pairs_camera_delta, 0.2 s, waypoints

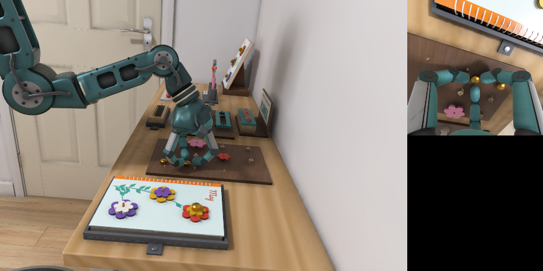R -40 66 736, -9 91 39, -97 -17 17, 24, tips 0 -20 136, 17 10 136, -17 10 137. Camera 371, 9 -91 -40

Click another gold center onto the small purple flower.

position x=+0 y=+4 z=+2 rotation rx=+0.0 ry=+0.1 rz=-0.1 thumb thumb_x=+0 thumb_y=+0 thumb_z=+0 index index_x=+0 index_y=+0 index_z=+0 middle middle_x=+0 middle_y=+0 middle_z=+0
